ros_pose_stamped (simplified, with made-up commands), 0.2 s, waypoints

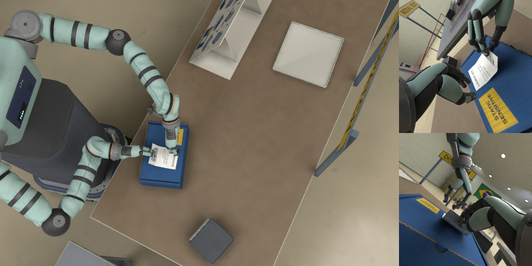R 532 -56 898, 67 15 -73, 74 -3 68, 0, tips 14 34 104, 18 43 105, 4 44 104. L 614 -11 902, 14 3 -99, -17 99 0, 22, tips 13 -22 104, 18 -57 105, 3 -56 105. Base. Camera 879 -392 2422, -12 28 -95, 98 21 -6
right_pose: {position: {x: 0.5323, y: -0.0561, z: 0.8982}, orientation: {x: 0.648, y: 0.666, z: 0.309, w: 0.204}}
right_gripper: {position: 0.0000}
right_thumb: {thumb_x: 0.0135, thumb_y: 0.0343, thumb_z: 0.1039}
right_index: {index_x: 0.0182, index_y: 0.0432, index_z: 0.1051}
right_middle: {middle_x: 0.0041, middle_y: 0.0443, middle_z: 0.1039}
left_pose: {position: {x: 0.6140, y: -0.0109, z: 0.9025}, orientation: {x: -0.086, y: 0.994, z: 0.008, w: 0.070}}
left_gripper: {position: 0.0221}
left_thumb: {thumb_x: 0.0127, thumb_y: -0.0218, thumb_z: 0.1042}
left_index: {index_x: 0.0177, index_y: -0.0566, index_z: 0.1052}
left_middle: {middle_x: 0.0033, middle_y: -0.0565, middle_z: 0.1055}
base: {forward: 0.0000, left: 0.0000, turn_left: 0.000}

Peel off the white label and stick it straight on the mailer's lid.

right_pose: {position: {x: 0.5411, y: -0.0562, z: 0.9067}, orientation: {x: 0.648, y: 0.666, z: 0.309, w: 0.203}}
right_thumb: {thumb_x: 0.0133, thumb_y: 0.0395, thumb_z: 0.1023}
right_index: {index_x: 0.0176, index_y: 0.0386, index_z: 0.1028}
right_middle: {middle_x: 0.0041, middle_y: 0.0422, middle_z: 0.1028}
left_pose: {position: {x: 0.6128, y: 0.0060, z: 0.9098}, orientation: {x: -0.085, y: 0.994, z: 0.008, w: 0.068}}
left_gripper: {position: 0.0224}
left_thumb: {thumb_x: 0.0126, thumb_y: -0.0220, thumb_z: 0.1042}
left_index: {index_x: 0.0177, index_y: -0.0567, index_z: 0.1051}
left_middle: {middle_x: 0.0033, middle_y: -0.0565, middle_z: 0.1054}
